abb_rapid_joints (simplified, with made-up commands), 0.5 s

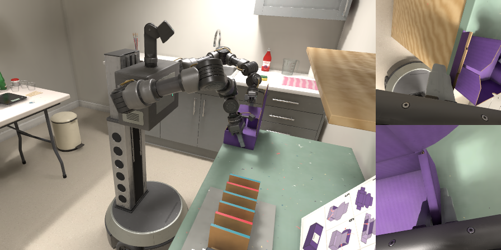R joints 114 -3 -118 100 -63 -3 12, 556 -10 883, 40 -1 -92, -1 -100 1, 9. L joints 113 59 -119 99 -49 29 -39, 543 329 907, 13 -56 -82, 0 -83 56, 0. Torso joints 625. Base. Camera 651 -1079 1491, -30 84 -45, 93 36 5
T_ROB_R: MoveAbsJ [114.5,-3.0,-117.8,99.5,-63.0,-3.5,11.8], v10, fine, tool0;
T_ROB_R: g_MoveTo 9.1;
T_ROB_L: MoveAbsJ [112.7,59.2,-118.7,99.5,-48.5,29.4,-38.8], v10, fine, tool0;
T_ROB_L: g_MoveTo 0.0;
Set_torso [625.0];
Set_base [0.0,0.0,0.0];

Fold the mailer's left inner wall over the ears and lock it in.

T_ROB_R: MoveAbsJ [114.2,-3.2,-118.1,99.7,-62.9,-4.4,12.2], v10, fine, tool0;
T_ROB_R: g_MoveTo 0.0;
T_ROB_L: MoveAbsJ [121.1,54.0,-116.2,114.3,-51.9,11.2,-21.6], v200, fine, tool0;
T_ROB_L: g_MoveTo 60.4;
Set_torso [623.6];
Set_base [-0.1,0.0,0.0];
